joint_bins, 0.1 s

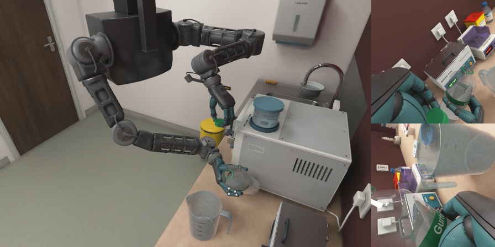R joints 29 0 -67 62 123 69 52, 618 17 162, 94 23 24, 34 -70 -63, 73, tips 14 3 126, 20 92 127, 3 89 125, -13 90 122. L joints 88 34 -90 122 51 -90 90, 471 40 347, 0 0 -100, -100 -3 0, 27, tips 15 -27 124, 23 -69 125, 6 -69 125, -10 -43 56. Torso joints 543. Base. Camera 923 -544 826, -61 56 -56, 67 74 1

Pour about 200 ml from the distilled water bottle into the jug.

126 128 131 131 129 126 138 155 128 128 128 128 128 128 128 128 128 128 128 128 128 128 128 128 128 128 128 32 128 128 128 128 128 128 128 128 128 128 128 128 129 128 128 128
